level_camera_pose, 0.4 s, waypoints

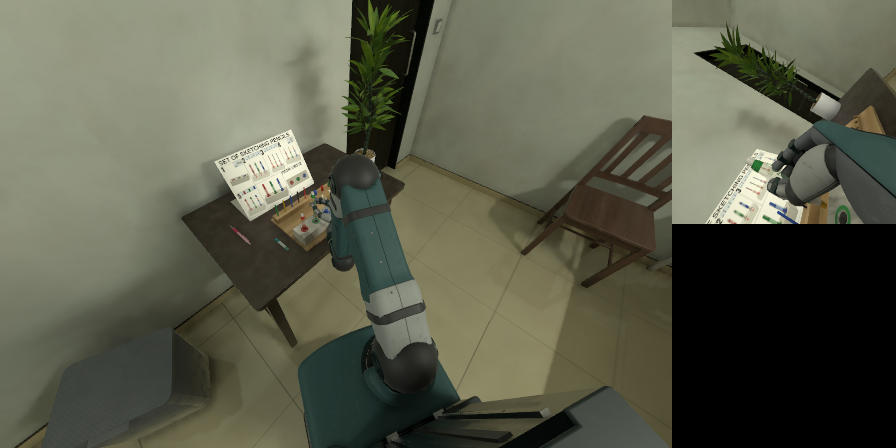R -74 569 602, -80 -25 54, 56 3 83, 9, tips 15 33 124, 22 57 126, 4 58 125. Base. Camera 728, 0 75 66, 100 0 0
R481642400420475554556503583009t500500500i500500500m500500500 B500500500

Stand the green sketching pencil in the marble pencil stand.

R481646401420471553555502583000t502513496i499491497m500495498
